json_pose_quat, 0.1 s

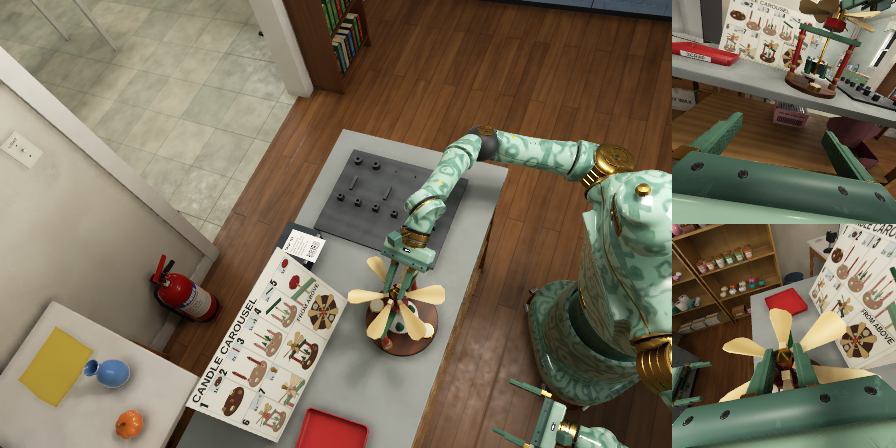R 668 49 241, 43 72 -54, 86 -51 0, 26. L 432 289 17, 87 -47 -17, -47 -88 3, 110. Base. Camera 598 398 1263, 18 -46 -87, -98 1 -20
{"right": {"position": [0.668, 0.049, 0.241], "rotation": [0.236, -0.763, -0.435, -0.416], "gripper": 0.026}, "left": {"position": [0.432, 0.289, 0.017], "rotation": [0.171, 0.743, -0.176, 0.622], "gripper": 0.110}, "base": [0.000, 0.000, 0.000]}

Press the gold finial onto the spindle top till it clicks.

{"right": {"position": [0.667, 0.049, 0.241], "rotation": [0.239, -0.760, -0.440, -0.414], "gripper": 0.025}}
